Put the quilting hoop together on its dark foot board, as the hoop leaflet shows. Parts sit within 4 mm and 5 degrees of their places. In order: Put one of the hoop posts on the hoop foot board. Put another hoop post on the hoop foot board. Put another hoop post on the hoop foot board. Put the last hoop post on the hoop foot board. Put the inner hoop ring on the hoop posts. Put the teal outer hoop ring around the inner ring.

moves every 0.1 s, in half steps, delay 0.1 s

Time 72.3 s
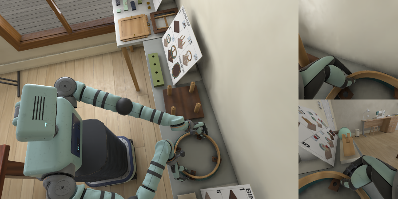C564 R522750256575565487470517406008t513527604i518548605m504547606e459714223 L551750307549565442434484426000t513469605i513451606m505463563e443707337

Ri500495500 Lt501490496i502511495m500500497
Rt500501500m500498499 Lt502484493i503517492
Rt501509498i500498498m500496499 L493496501m500500497
Rt501514496i499494496m500494498 Lm500500497
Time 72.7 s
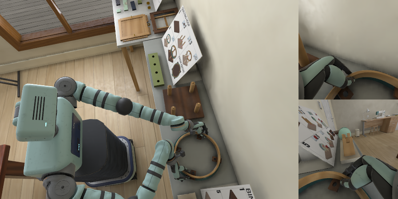C564 R522750256575565487470517406007t513526605i518545606m504546605e459714222 L551750307549565442434484426000t513467604i515452605m505463560e443707337

Rt502518494i499491495m500493497 L491494502
Lm500500497
hold
hold
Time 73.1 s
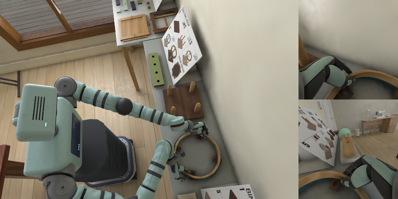C564 R522750256575565487470516406004t512529604i517545604m503546605e459714223 L551750307549565442434484426000t514467604i517452605m505463556e443707337

Lm500500498
R498494501 L493494503
R498482501 L493482503
R498468501500498500500 L494466505m500499498
R503450500500492500500 L486450511499492498500
R510434500502484499500e507468479 L475434517499484498500e495532532
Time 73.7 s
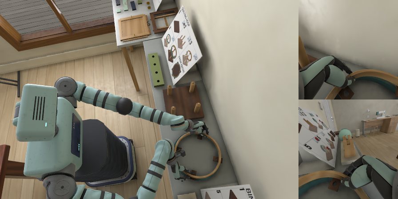C564 R522747256575565487470516406004t512529604i517545604m503546605e460712222 L551747307549565442434484426000t514467604i517452605m505463554e443709338

R516418500502476499500 L469418522500478500500e499518534
R520406502500472500500 L465408523500474500500
R522406508500470500500 L464406529500470500500
R525410518500470500500 L462408536500468500500
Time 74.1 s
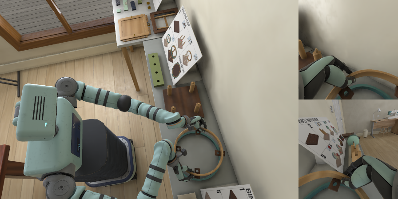C564 R526731256576565500486517402004t512529604i517545604m503546605e461703216 L545731312558565451448484416000t514467604i517452605m505462553e441715346

R525422534499468498500t502516494i500492497m501492496 L458420549500468500500t502486494
R523436551500468497500 L456436561498468501500
R521456571502468499500e508530548 L455456575498468501500e506490552
R518472583500468500500e504546566 L454472586500468500500
